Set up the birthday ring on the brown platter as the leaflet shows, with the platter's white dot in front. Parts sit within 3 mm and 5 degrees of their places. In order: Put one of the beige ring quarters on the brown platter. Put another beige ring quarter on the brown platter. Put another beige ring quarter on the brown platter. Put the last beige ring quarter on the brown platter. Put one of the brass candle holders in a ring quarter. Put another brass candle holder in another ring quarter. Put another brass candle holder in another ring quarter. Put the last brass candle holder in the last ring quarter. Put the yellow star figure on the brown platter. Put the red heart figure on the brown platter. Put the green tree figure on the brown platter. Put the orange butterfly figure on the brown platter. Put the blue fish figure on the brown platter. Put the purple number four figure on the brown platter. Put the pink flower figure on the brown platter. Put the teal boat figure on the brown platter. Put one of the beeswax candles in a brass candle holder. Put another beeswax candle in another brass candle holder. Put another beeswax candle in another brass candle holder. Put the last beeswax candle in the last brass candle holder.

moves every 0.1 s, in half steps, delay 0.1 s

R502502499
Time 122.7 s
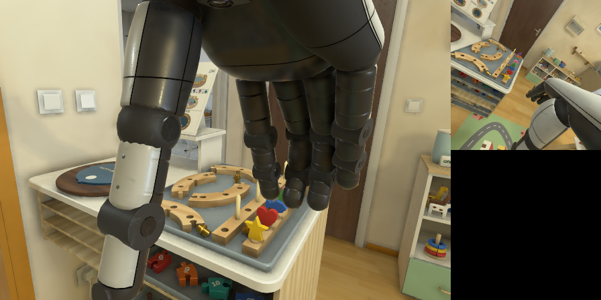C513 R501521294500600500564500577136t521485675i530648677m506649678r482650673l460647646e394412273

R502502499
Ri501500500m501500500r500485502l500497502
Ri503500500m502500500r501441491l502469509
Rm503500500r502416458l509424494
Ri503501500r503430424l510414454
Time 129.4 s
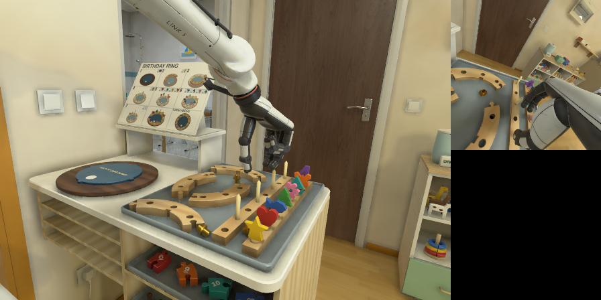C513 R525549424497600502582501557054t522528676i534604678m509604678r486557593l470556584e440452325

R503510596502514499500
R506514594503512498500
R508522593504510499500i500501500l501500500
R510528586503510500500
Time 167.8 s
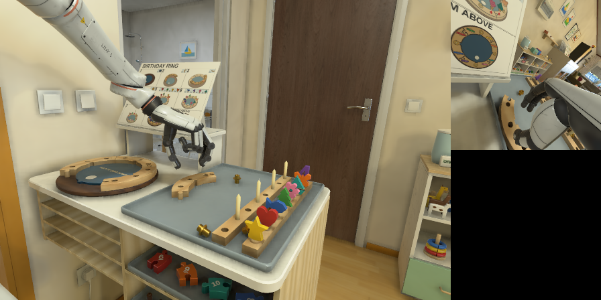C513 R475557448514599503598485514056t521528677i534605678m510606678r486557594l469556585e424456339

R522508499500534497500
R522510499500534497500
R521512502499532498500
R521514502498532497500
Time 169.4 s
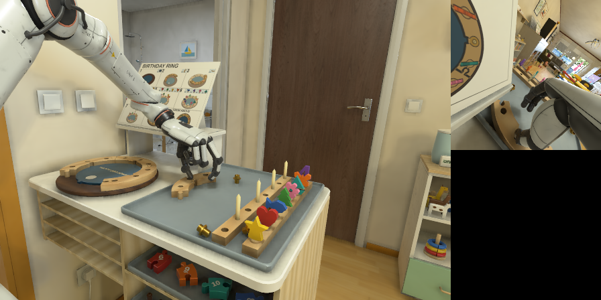C513 R484568448517599496595483474056t521528677i534605678m510606678r486557594l469556585e428469359

R528504480
R528504480
R526504481
R524502482
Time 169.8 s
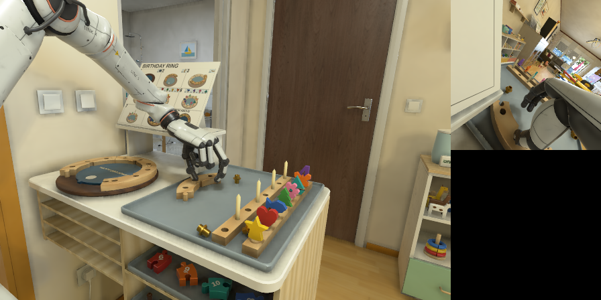C513 R488568445516599496595483474057t521527677i534605678m510606678r486557594l469556585e430468358

R515488489
R502476496
R499480498
hold
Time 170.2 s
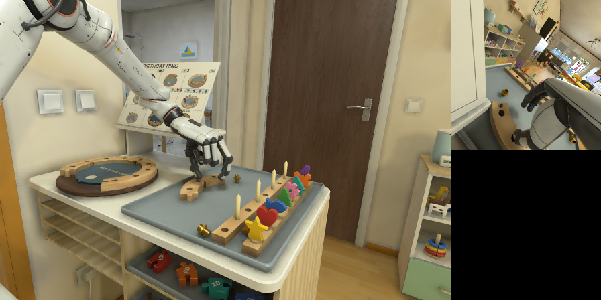C513 R491564444516599496595483474056t521528677i534605678m510606678r486557594l469556585e430466356

R500500497
R500500497
R500498497
R494486499502506503500
R488474501502512506500
R482480503503516510500
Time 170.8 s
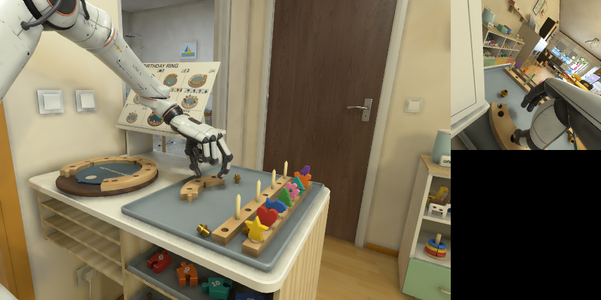C513 R490562444515599496594484470056t521528677i534605678m510606678r486557594l469556585e430466356

R477496506505520514500
R476508505506522515500
R476516505506522515500
R481526501505518511500
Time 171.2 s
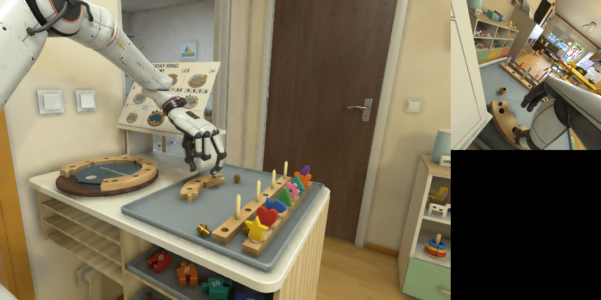C513 R485561446506600498590493458056t521528677i534605678m510606678r486557594l469556585e431469358

R487538499503512508500
R494546499502506506500
R500544500501502502500
R500528497
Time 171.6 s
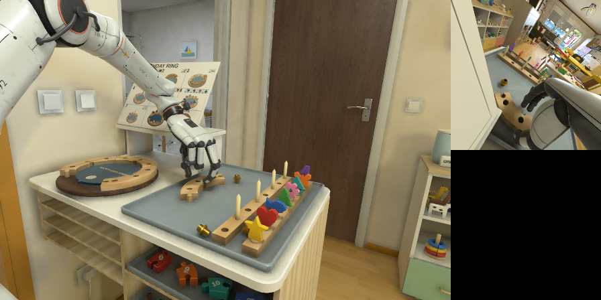C513 R481570447500600500586500448056t521528677i534605678m510606678r486557594l469556585e432473363

hold
hold
hold
Rt500503500i500497500m499496500
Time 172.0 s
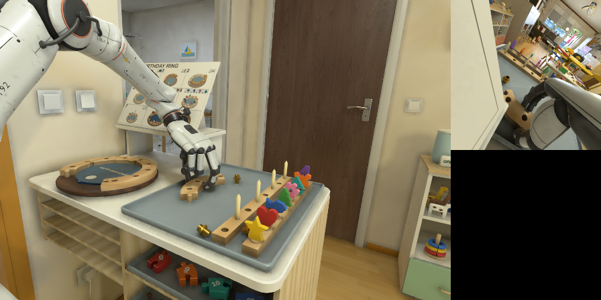C513 R481572447500600500586500449056t521528677i534605678m510606678r486557594l469556585e432473363

Rt500508500i500491500m499491500
Rt500501500i500499500m500499500
Rt500509498i499497499m500496498r500500498l501500498
Rt502524494i498491497m500491496r500500496l501501496
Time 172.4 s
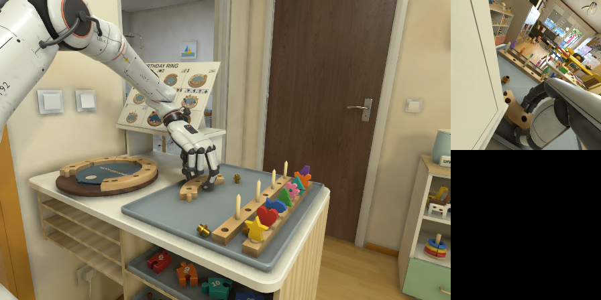C513 R481572447500600500586500449049t521532676i534602678m509601678r486557594l470556584e432473363

Rt503538488i498482495m499483493r500500496
Rt503537488i498481495m499482493r500500496l501501496
R500492497t503538488i498479495m499480493r500500496l501501497
R498482497r500500496l501501497
